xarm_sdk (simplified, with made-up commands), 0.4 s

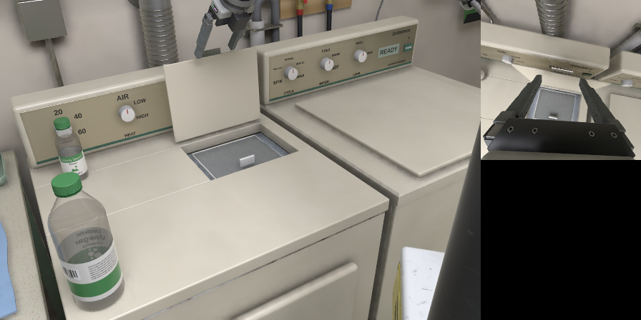R 574 559 217, 37 47 -80, 79 -62 0, 77. Camera -312 225 494, 81 27 -52, 29 -96 -5
arm.set_servo_cartesian([573.9, 559.0, 217.3, 179.7, -37.1, 52.1])
arm.set_gripper_position(823)

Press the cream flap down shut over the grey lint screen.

arm.set_servo_cartesian([599.0, 583.5, 210.8, 180.0, -37.4, 45.8])
